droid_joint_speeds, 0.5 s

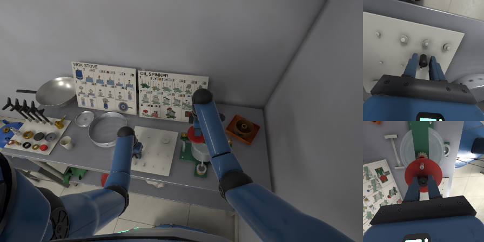R joints -26 31 76 0 -107 -71, 562 15 242, 0 0 -100, -99 -11 0, 24. L joints 17 12 68 0 -79 -17, 477 335 33, 0 0 -100, 0 100 0, 32. Torso joints 835. Base. Camera 102 13 951, 58 10 -81, 17 -98 0

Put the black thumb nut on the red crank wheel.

[0.00, 0.00, 0.01, 0.00, -0.01, 2.12, 1.00, 0.00, 0.00, 0.01, 0.00, 0.00, 0.00, 0.66, 0.000, 0.000, 0.000, 0.000]
